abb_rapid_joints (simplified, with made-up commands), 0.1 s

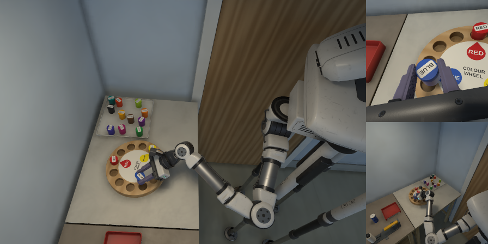R joints -97 70 87 123 -28 -76 120, 710 339 111, 64 49 -59, 60 -80 -2, 35. Torso joints 629. Base. Camera 483 683 1029, 14 -59 -80, -94 -33 8
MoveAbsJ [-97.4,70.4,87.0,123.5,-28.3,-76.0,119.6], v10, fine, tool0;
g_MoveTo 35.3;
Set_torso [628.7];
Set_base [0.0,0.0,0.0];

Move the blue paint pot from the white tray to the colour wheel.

MoveAbsJ [-99.5,69.2,89.2,123.4,-26.7,-74.5,119.9], v200, fine, tool0;
g_MoveTo 25.5;
